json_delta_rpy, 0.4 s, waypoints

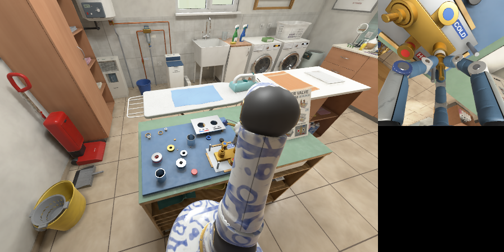R 416 -241 114, 2 -3 -100, 36 -93 3, 11, tips 0 -13 146, 11 6 146, -12 6 146. Base. Camera 20 130 686, 71 -18 -68, -25 -97 0

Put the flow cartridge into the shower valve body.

{"arm": {"position": {"x": 0.2, "y": -0.1, "z": -8.2}, "grip": 0.00, "thumb": {"thumb_x": 0.0, "thumb_y": 10.5, "thumb_z": -5.3}, "index": {"index_x": -10.1, "index_y": -6.0, "index_z": -5.3}, "middle": {"middle_x": 11.8, "middle_y": -8.9, "middle_z": -7.0}}, "base": {"forward": 0.1, "left": 0.0, "turn_left": 0.0}}
